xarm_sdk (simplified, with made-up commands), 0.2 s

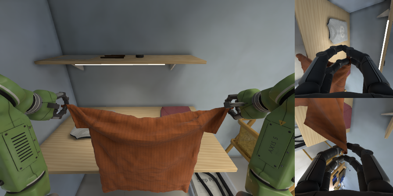R 548 -340 406, 79 -13 -60, 61 8 79, 0, tips 18 -4 147, 18 12 149, -18 4 146, -18 -5 146. L 541 340 406, 79 15 -59, 61 -7 79, 0, tips 18 1 146, 18 -7 148, -18 8 141, -18 23 144. Base. Head 0 26. Camera 124 0 656, 90 0 -44, 0 -100 0
right.set_servo_cartesian([547.8, -339.9, 406.0, 127.1, 7.8, 86.8])
right.set_gripper_position(0)
right.move_thumb(17.7, -4.1, 147.1)
right.move_index(18.4, 11.6, 148.5)
right.move_middle(-18.4, 4.2, 146.4)
right.move_ring(-18.4, -4.6, 146.2)
left.set_servo_cartesian([540.7, 339.6, 406.0, 126.9, -8.3, 94.6])
left.set_gripper_position(0)
left.move_thumb(18.4, 1.1, 146.4)
left.move_index(18.4, -7.5, 147.7)
left.move_middle(-18.4, 7.7, 141.3)
left.move_ring(-18.4, 23.0, 143.7)
base.move(0.0, 0.0, 0.0)
head.move(0.0, 25.8)

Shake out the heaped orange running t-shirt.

right.set_servo_cartesian([565.8, -339.8, 387.1, 130.8, 7.6, 87.3])
right.move_thumb(18.7, 32.5, 119.9)
right.move_index(18.4, -40.3, 105.2)
right.move_middle(-18.4, -40.8, 107.3)
right.move_ring(-18.4, 40.2, 107.3)
left.set_servo_cartesian([558.2, 339.5, 387.4, 130.9, -7.5, 94.1])
left.move_thumb(18.4, -33.3, 120.0)
left.move_index(18.4, 41.7, 104.8)
left.move_middle(-18.4, 40.5, 109.7)
left.move_ring(-18.4, -17.1, 122.0)
